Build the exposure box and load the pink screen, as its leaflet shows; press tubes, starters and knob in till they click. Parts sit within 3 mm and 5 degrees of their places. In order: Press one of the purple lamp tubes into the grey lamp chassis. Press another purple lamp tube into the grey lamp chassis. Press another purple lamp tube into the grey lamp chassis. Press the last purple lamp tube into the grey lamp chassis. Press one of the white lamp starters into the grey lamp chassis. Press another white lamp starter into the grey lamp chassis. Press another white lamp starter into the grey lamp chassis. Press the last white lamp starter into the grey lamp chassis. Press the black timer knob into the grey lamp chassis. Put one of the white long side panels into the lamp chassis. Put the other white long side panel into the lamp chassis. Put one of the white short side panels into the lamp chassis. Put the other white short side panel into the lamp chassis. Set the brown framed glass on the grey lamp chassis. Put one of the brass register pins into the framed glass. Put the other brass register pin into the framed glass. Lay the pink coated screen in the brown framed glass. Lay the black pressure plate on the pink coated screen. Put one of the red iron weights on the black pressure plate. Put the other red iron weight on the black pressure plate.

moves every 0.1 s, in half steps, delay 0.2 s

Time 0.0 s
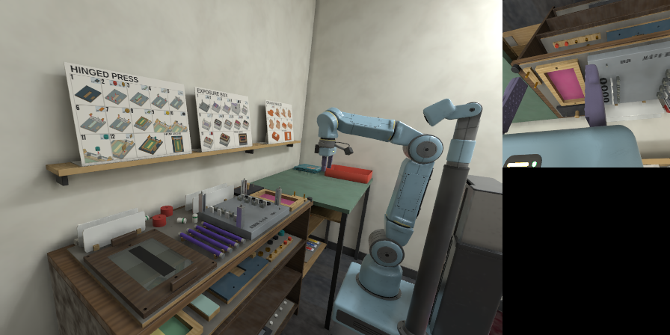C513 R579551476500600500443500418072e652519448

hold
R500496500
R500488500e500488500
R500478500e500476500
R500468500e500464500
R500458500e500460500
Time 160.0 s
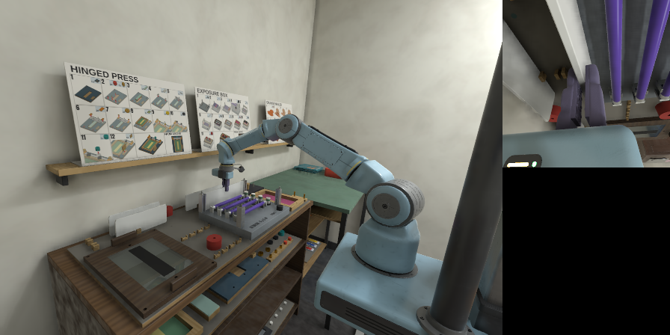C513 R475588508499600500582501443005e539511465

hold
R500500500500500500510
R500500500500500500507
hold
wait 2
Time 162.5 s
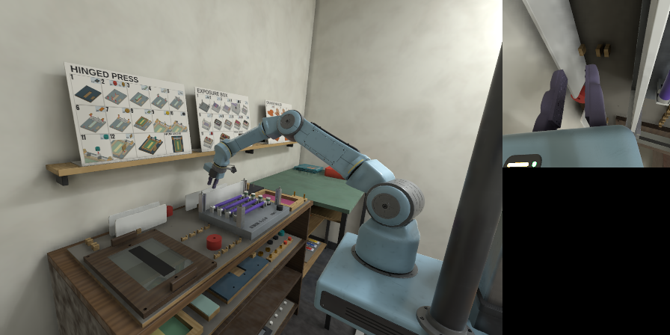C513 R459585511471593520577536447022e539508464

R483522548
R481526547
R482530536
R485534523502502501500
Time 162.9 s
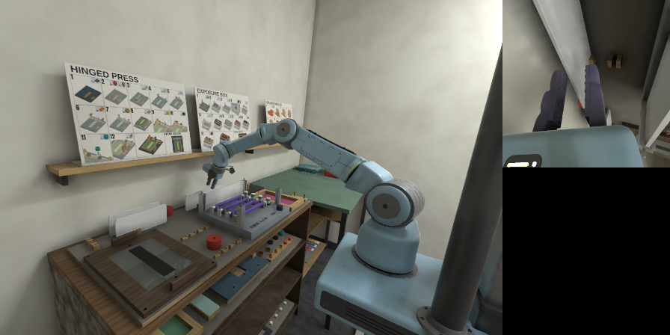C513 R456589519471594520577535447022e535521467

R487534516
R487524511
R488514509
R493506505
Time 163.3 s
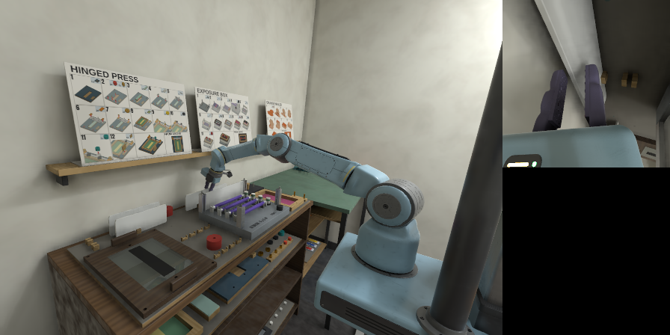C513 R452596524471593521576536446022e531533467

R494502503
hold
hold
hold
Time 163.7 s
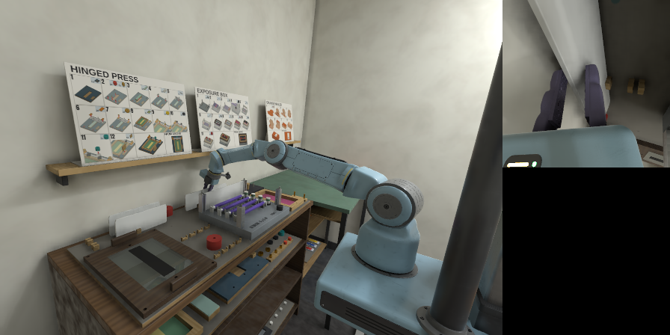C513 R451597525471593521576536446022e529536466

R497500501499500502478
hold
hold
hold
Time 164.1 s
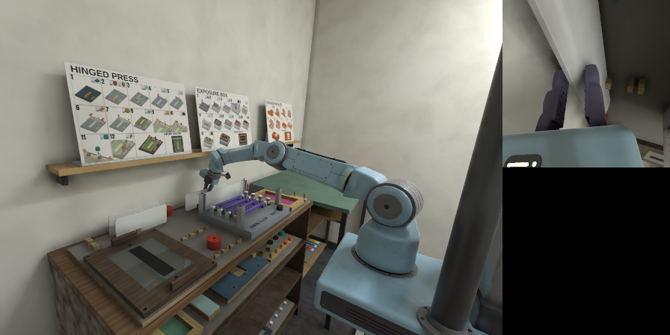C513 R451597525471593520576536446014e530537466

hold
hold
hold
hold
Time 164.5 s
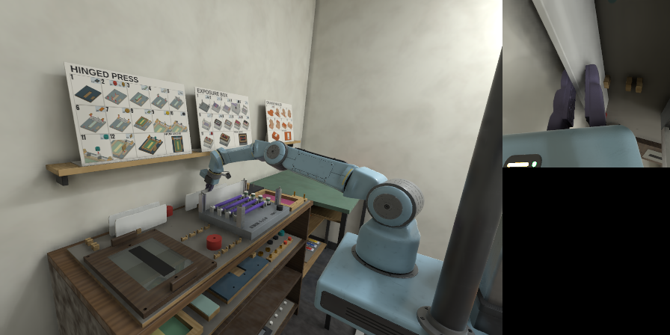C513 R451597525472594519577534446011e529537466

R493496505
R493486505
R493472505
R495456504
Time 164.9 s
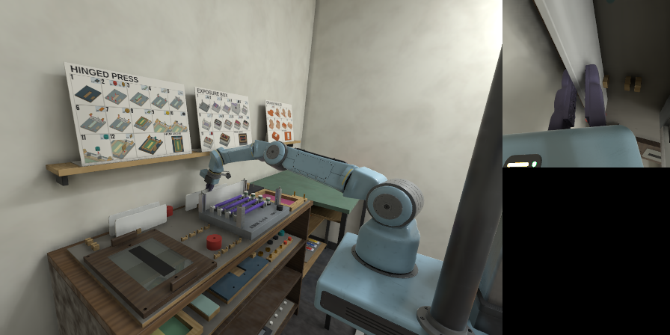C513 R452597525473594518577533445010e529536466

R505454498
R516458488506500506500
R537470475
R548476467
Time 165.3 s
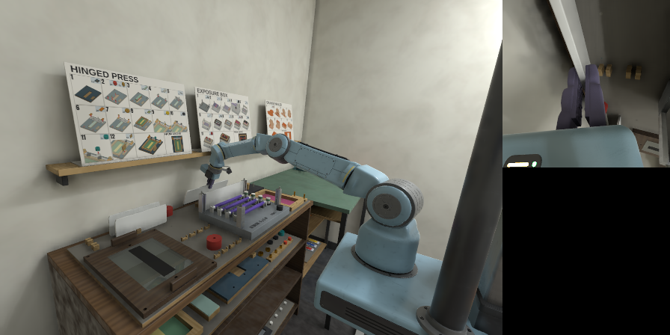C513 R453588523471593521576536446005e533525467

R553472463
R557450459497500498500
R557426459496500495500
R549404465495500493500
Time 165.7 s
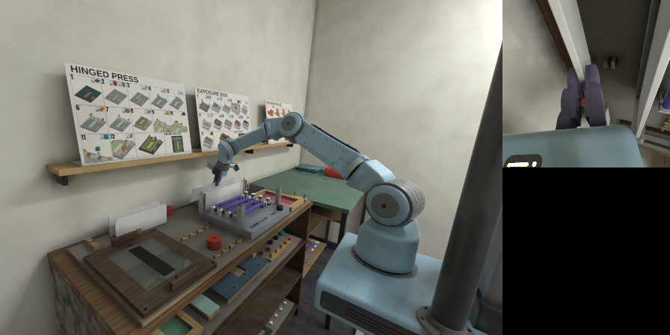C513 R465581515471593520576536446005e544504465

R545402468492500489500
R555418462491500488500
R569442449489500487500
R585472438488500484500
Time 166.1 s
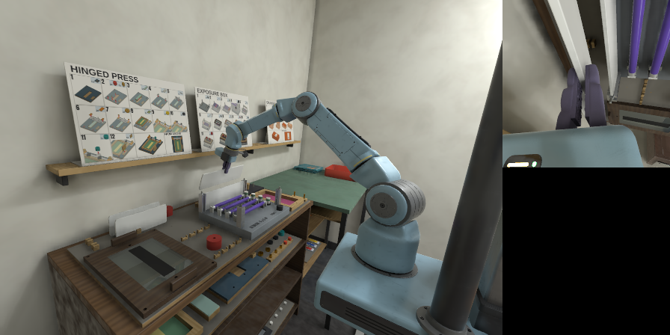C513 R477562507477596516578528445005e554488459

R596494430488500484500
R603502427486500483500
R603504427486500483500e555452467
R598506431488500484500e551458466
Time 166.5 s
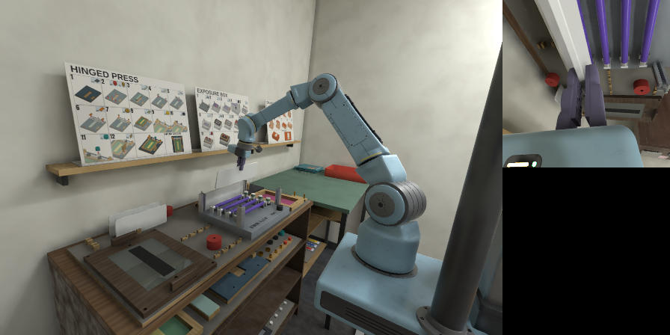C513 R497559493488599508581515443005e566474451

R587504438490500485500
R559502455492498489500
R535502474495498493500
R518502487496500495500
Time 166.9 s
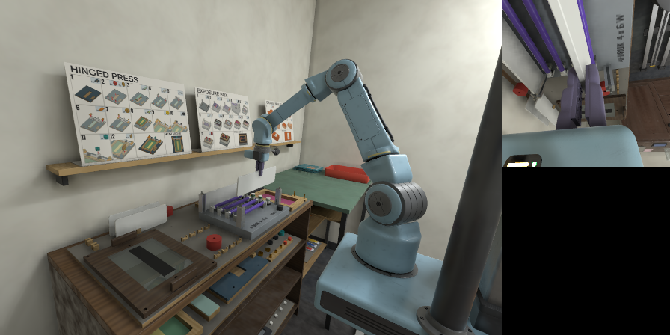C513 R516560480498600502582503442005e575466444

R507500495
R503498499
hold
hold
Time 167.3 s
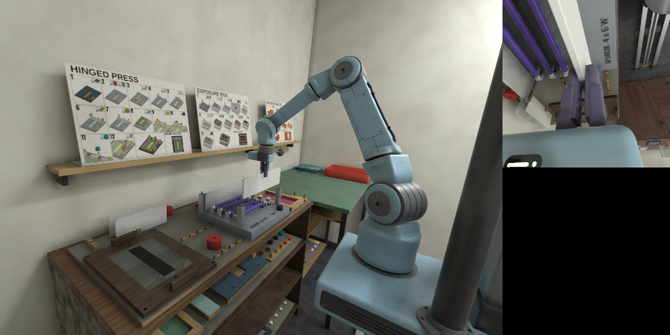C513 R518560478500600500582500442005e576465443

hold
R500508500
R500516500
R497524501
R497528501
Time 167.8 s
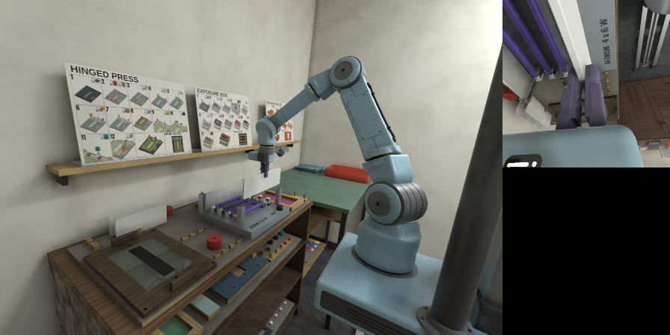C513 R518562478500600500582500442005e576466443

R500528500
R500524500
R500524500
R500526500
